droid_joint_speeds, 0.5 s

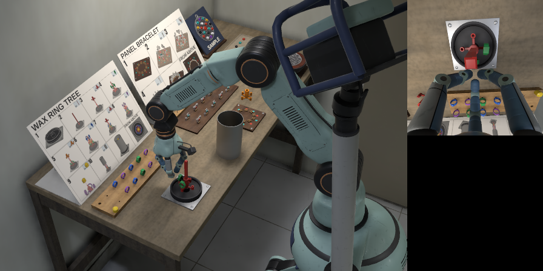R joints -3 26 99 1 52 -49, 461 27 73, -11 2 -99, 63 78 -5, 11, tips 0 -14 147, 12 7 146, -12 7 146. Torso joints 228. Base. Camera -63 1022 1186, 29 -70 -65, -92 -39 1

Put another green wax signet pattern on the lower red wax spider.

[-0.01, 0.11, -0.27, -0.03, 0.07, 1.35, 0.88, 0.000, 0.000, 0.000, 0.000, 0.000, 0.000, 0.000, 0.000, 0.000, 0.000, 0.000, 0.000, 0.000]
